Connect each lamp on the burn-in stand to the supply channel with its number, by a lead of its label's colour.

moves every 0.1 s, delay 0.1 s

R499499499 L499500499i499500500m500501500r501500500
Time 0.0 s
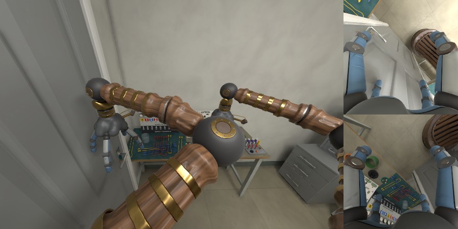C529 R572614392500600500400500491195t500390679i609500679m500609679r391500679e643558317 L437599349500600500600500509195t500610679i610500679m500390679r390500679e526542298 E495529

R497497499501499500500t500506500i494500500m500494500r506500500 L500501500t500494500i494500500m500506500r506500500
R495494500503499499500t500512500i489500500m500489500r511500500 L501502501501502500500t500488500i488500500m500512500r512500500
R492488502507498499500t500511500i489500500m500489500r511500500 L504505503502504500500t500489500i489500500m500511500r512500500
R488483504510496498500t500508500i489500500m500489500r511500500 L507509506503505501500t500492500i489500500m500511500r511500500
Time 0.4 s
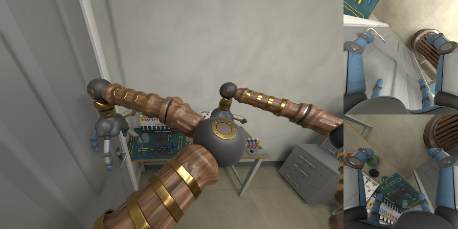C529 R571612392501600503401501490181t500400679i600500679m500600679r400500679e643557317 L437600350500600501600500507181t500600679i600500679m500400679r400500679e526543298 E495529

R484479505513495497500t500505500i489500500m500489500r511500500 L509512509503506501500t500494500i489500500m500511500r511500500
R481475507516495497500t500505500i489500500m500489500r511500500e498487499 L512514512504507501500t500495500i489500500m500511500r511500500
R481473508517494497500t500506500i489500500m500489500r511500500e498485498 L513515513504508501500t500494500i489500500m500511500r511500500
R481474507517494497500t500507500i489500500m500489500r511500500e499489498 L513515513505508501500t500493500i489500500m500511500r511500500
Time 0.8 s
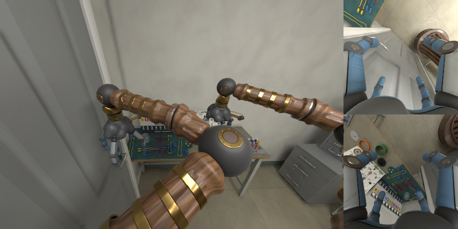C529 R564603396504597524402508483159t500408679i587500679m500587679r413500679e643552316 L442606356498600505600502497159t500592679i587500679m500413679r414500679e529546295 E495529

R480474508517494498500t500508500i489500500m500489500r511500500e498490499 L513515513505508501500t500492500i489500500m500511500r511500500
R480474508517493498500t500509500i489500500m500489500r511500500 L513516513505509501500t500491500i489500500m500511500r512500500
R481473508517493497500t500509500i489500500m500489500r511500500 L513516513505509501500t500491500i488500500m500512500r512500500
R481474508517494497500t500509500i488500500m500488500r512500500 L512515513505508501500t500491500i488500500m500512500r512500500e506511494
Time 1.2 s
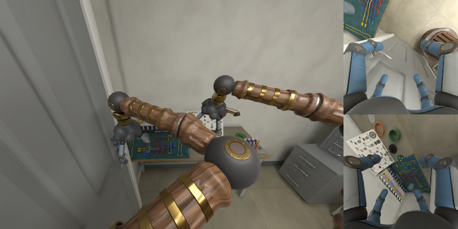C529 R556591401504587549404517476135t500419679i573500679m500573679r427500679e642546316 L448613363497599512599504484134t500581679i573500679m500427679r428500679e533551292 E495529

R480474508517494497500t500509500i488500500m500488500r512500500 L512515513504508501500t500491500i488500500m500512500r512500500e505509495
R480474508517494497500t500509500i488500500m500488500r512500500 L513515513504508501500t500491500i488500500m500512500r512500500e506511494
R480474508517494497500t500511500i487500500m500487500r513500500 L513515513505508502500t500489500i488500500m500512500r512500500e505512494
R481474508517494497500t500512500i487500500m500487500r513500500 L513515512505509501500t500488500i487500500m500513500r513500500
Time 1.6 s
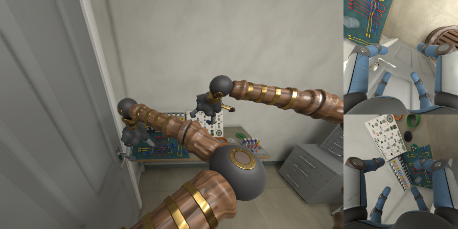C529 R548579406502572569408528473109t500430679i559500679m500559679r441500679e640542316 L455620369497598518596508473108t500569679i558500679m500442679r442500679e535556289 E495529

R481474508518493497500t500512500i487500500m500487500r513500500 L513515512505509501500t500488500i487500500m500513500r513500500
R481475508518493497500t500513500i487500500m500487500r513500500 L513516513505508501500t500487500i487500500m500513500r513500500
R481475508517494497500t500513499i487500499m500487499r513500499e498500503 L512515514505508501500t500487500i487500500m500513500r513500500
R481475509517494497500t500513499i486500499m500486499r514500499e498499503 L512515513504508501500t500487500i487500500m500513500r513500500
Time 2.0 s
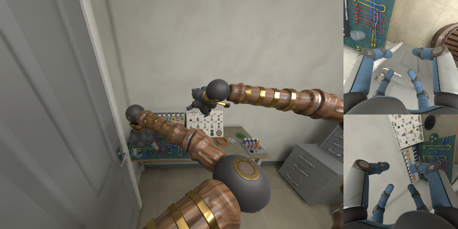C529 R540567411497552586412540473076t500447679i543500679m500543679r457500679e639540317 L461627376498597525591512461076t500553679i543500679m500457679r458500679e537561287 E495529

R480475509517493497500t500513500i487500500m500487500r513500500 L512515513504508501500t500487499i487500499m500513499r513500499
R481475509517493497500t500512500i495500500m500495500r505500500 L513516513505508501500t500487499i486500499m500514499r514500499
R482475509518494498500t500512500i495500500m500495500r505500500 L513516512505509501500t500487500i487500500m500513500r513500500
R482475509518494498500t500503500i497500499m500497499r503500499 L513515512505509501500t500489500i495500500m500505500r505500500
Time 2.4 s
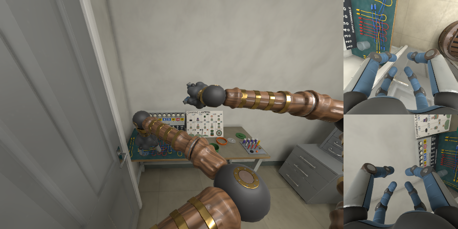C529 R531556416490529595417550476047t500463679i530500679m500530679r470500679e637540319 L467635383499595531585517451042t500536679i527500679m500473679r474500679e539567285 E495529

R481475509517493497500t500509496i481500492m500481492r519500492 L512515513505508501500t500488500i495500500m500505500r505500500
R481475509517493497500t500503500i499500500m500499500r501500500e501509504 L512515513504508501500t500498500i497500499m500503499r503500499e500512500
R481475509518494497500t500503501e496512508 L513515513504508501500t500490494i480500490m500520490r519500490e499512499
R481475510518494497500t500501502 L513515513505508501500t500497500i498500500m500502500r501500500e500515499
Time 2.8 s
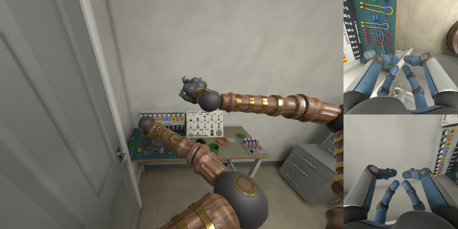C529 R523544421481504598421559482031t500471678i522500676m500522677r478500677e635543321 L473642389502593537578522441025t500525679i520500679m500480679r481500679e539573284 E495529

R481475511518494497500t500509496i488500494m500488494r512500494 L513515513505509501500e500515499
R482476510518494497500t500501500i501500500m500501500r499500500 L512516513505509501500t500501503
R482476510517493497500 L512516513504508501500t500495497i494500496m500506496r507500496
R481475511517493497500 L512515513504508501500t500498500i502500500m500498500r499500500
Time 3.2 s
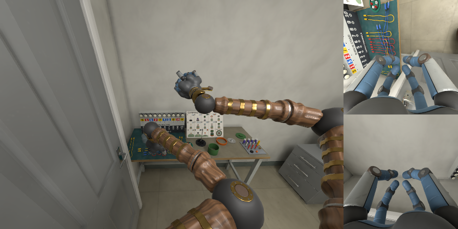C529 R515533426472480594425566492028t500475677i522500676m500522676r478500676e633550326 L479649396505590542569528433019t500521679i518500679m500482679r482500679e539580284 E495529

R482474511518494497500 L512515513505508501500i503500501m500497501
R482475511518493497500 L512515513505508501500
R483477510516494498500i501500501 L512514511504508501500
R486480508514495498500 L510512510504507501500
